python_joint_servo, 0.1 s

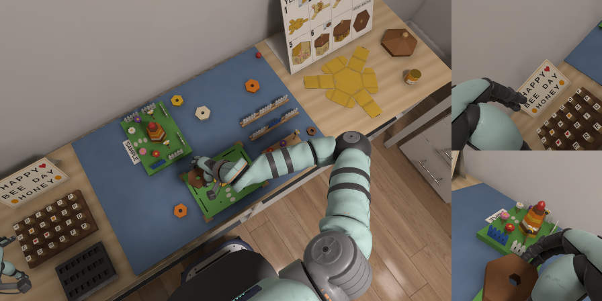R joints 46 61 -69 125 41 -63 110, 409 -123 145, -1 37 -93, 100 4 1, 55, tips 13 4 104, 20 72 105, 5 72 105. L joints 56 103 -56 128 88 -62 69, 418 353 320, 0 0 -100, -100 0 0, 81, tips 13 10 103, 18 -89 104, 3 -89 105. Torso joints 344. Base. Camera 161 -66 1098, 27 -17 -95, -53 -85 0
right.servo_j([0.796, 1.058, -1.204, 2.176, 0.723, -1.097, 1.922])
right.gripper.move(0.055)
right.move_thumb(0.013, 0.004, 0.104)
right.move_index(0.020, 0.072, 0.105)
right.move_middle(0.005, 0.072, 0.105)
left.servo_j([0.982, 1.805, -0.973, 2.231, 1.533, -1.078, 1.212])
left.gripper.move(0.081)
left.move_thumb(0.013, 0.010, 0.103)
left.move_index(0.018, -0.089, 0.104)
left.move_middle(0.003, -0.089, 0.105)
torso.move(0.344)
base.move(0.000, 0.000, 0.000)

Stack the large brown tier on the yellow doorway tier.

right.servo_j([0.757, 1.250, -1.191, 2.249, 0.716, -0.961, 1.905])
right.gripper.move(0.041)
right.move_thumb(0.013, 0.020, 0.104)
right.move_index(0.019, 0.064, 0.105)
right.move_middle(0.005, 0.065, 0.105)
left.servo_j([0.982, 1.804, -0.974, 2.231, 1.531, -1.079, 1.214])
base.move(0.000, 0.000, 0.001)
